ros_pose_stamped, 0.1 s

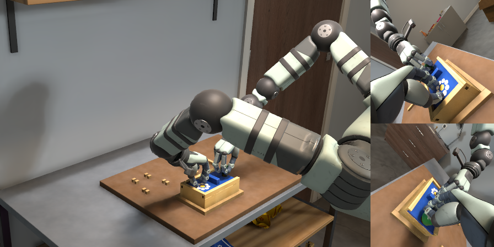R 475 -49 87, -1 1 -100, 25 97 1, 0, tips 23 43 98, 20 47 103, 3 53 104, -9 36 47. L 509 46 79, -4 -21 -98, 19 96 -21, 14, tips 14 -26 104, 20 -53 105, 6 -52 105, -8 -34 55. Base. Camera -124 1116 771, 50 -78 -38, -83 -56 4
right_pose: {position: {x: 0.4749, y: -0.0488, z: 0.0871}, orientation: {x: -0.124, y: -0.992, z: -0.006, w: 0.004}}
right_gripper: {position: 0.0000}
right_thumb: {thumb_x: 0.0228, thumb_y: 0.0425, thumb_z: 0.0976}
right_index: {index_x: 0.0199, index_y: 0.0471, index_z: 0.1033}
right_middle: {middle_x: 0.0032, middle_y: 0.0534, middle_z: 0.1041}
right_ring: {ring_x: -0.0091, ring_y: 0.0362, ring_z: 0.0471}
left_pose: {position: {x: 0.5090, y: 0.0460, z: 0.0789}, orientation: {x: -0.097, y: -0.990, z: 0.105, w: 0.010}}
left_gripper: {position: 0.0143}
left_thumb: {thumb_x: 0.0143, thumb_y: -0.0257, thumb_z: 0.1042}
left_index: {index_x: 0.0200, index_y: -0.0527, index_z: 0.1055}
left_middle: {middle_x: 0.0058, middle_y: -0.0525, middle_z: 0.1055}
left_ring: {ring_x: -0.0083, ring_y: -0.0337, ring_z: 0.0550}
base: {forward: 0.0000, left: 0.0000, turn_left: 0.000}

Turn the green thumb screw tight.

right_pose: {position: {x: 0.4802, y: -0.0584, z: 0.0855}, orientation: {x: -0.091, y: -0.996, z: -0.001, w: -0.002}}
right_thumb: {thumb_x: 0.0173, thumb_y: 0.0460, thumb_z: 0.0961}
right_index: {index_x: 0.0184, index_y: 0.0416, index_z: 0.1013}
right_middle: {middle_x: 0.0048, middle_y: 0.0435, middle_z: 0.1000}
right_ring: {ring_x: -0.0086, ring_y: 0.0358, ring_z: 0.0486}
left_pose: {position: {x: 0.5090, y: 0.0454, z: 0.0778}, orientation: {x: -0.096, y: -0.990, z: 0.104, w: 0.011}}
left_gripper: {position: 0.0166}
left_thumb: {thumb_x: 0.0137, thumb_y: -0.0232, thumb_z: 0.1052}
left_index: {index_x: 0.0201, index_y: -0.0526, index_z: 0.1055}
left_middle: {middle_x: 0.0058, middle_y: -0.0524, middle_z: 0.1055}
left_ring: {ring_x: -0.0083, ring_y: -0.0337, ring_z: 0.0551}
base: {forward: -0.0001, left: -0.0002, turn_left: 0.000}
